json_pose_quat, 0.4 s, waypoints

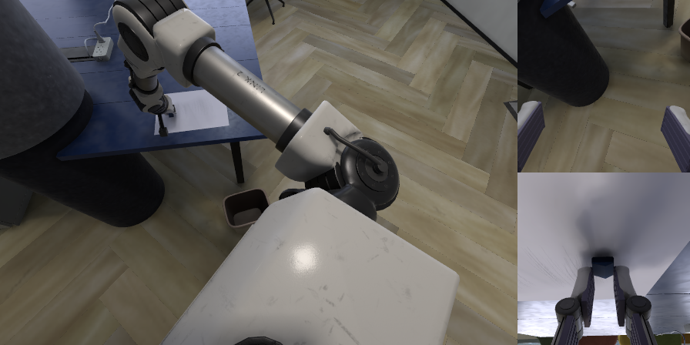R 730 -325 773, 43 -38 -82, 66 75 0, 17. L 509 329 951, 44 -63 -64, -90 -28 -34, 96. Camera 95 -50 1379, 29 -39 -88, -80 -60 0
{"right": {"position": [0.730, -0.325, 0.773], "rotation": [0.284, 0.338, 0.891, -0.108], "gripper": 0.017}, "left": {"position": [0.509, 0.329, 0.951], "rotation": [0.105, 0.685, -0.590, 0.413], "gripper": 0.096}}

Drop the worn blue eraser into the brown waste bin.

{"right": {"position": [0.729, -0.324, 0.783], "gripper": 0.009}, "left": {"position": [0.509, 0.326, 0.949], "rotation": [0.097, 0.686, -0.611, 0.383]}}
